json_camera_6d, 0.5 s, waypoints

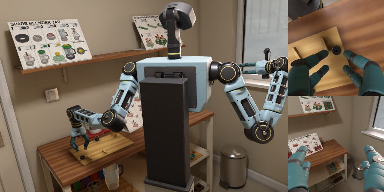R 558 -143 1177, -22 -7 97, 98 -5 21, 112, tips 19 -66 131, 19 66 131, -19 66 131, -19 -66 131. L -372 301 1330, 8 95 29, -95 17 -28, 29, tips 19 23 131, 19 -23 131, -19 -23 131, -19 23 131. Base. Camera 1588, -8 -95 -29
{"right": {"position": [0.558, -0.143, 1.177], "rotation": [-0.037, -0.996, -0.079, 0.975, -0.054, 0.214], "gripper": 0.112, "thumb": [0.019, -0.066, 0.131], "index": [0.019, 0.066, 0.131], "middle": [-0.019, 0.066, 0.131], "ring": [-0.019, -0.066, 0.131]}, "left": {"position": [-0.372, 0.301, 1.330], "rotation": [0.311, 0.250, -0.917, -0.947, 0.165, -0.277], "gripper": 0.029, "thumb": [0.019, 0.023, 0.131], "index": [0.019, -0.023, 0.131], "middle": [-0.019, -0.023, 0.131], "ring": [-0.019, 0.023, 0.131]}, "base": [0.000, 0.000, 0.000]}

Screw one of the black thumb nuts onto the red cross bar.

{"right": {"position": [0.557, -0.143, 1.177], "rotation": [-0.037, -0.996, -0.077, 0.975, -0.053, 0.214], "gripper": 0.112, "thumb": [0.019, -0.066, 0.131], "index": [0.019, 0.066, 0.131], "middle": [-0.019, 0.066, 0.131], "ring": [-0.019, -0.066, 0.131]}, "left": {"position": [-0.370, 0.359, 1.347], "rotation": [0.312, 0.250, -0.917, -0.947, 0.163, -0.277], "gripper": 0.018, "thumb": [0.019, 0.016, 0.130], "index": [0.019, -0.015, 0.129], "middle": [-0.019, -0.015, 0.129], "ring": [-0.019, 0.014, 0.129]}, "base": [0.000, 0.000, 0.000]}
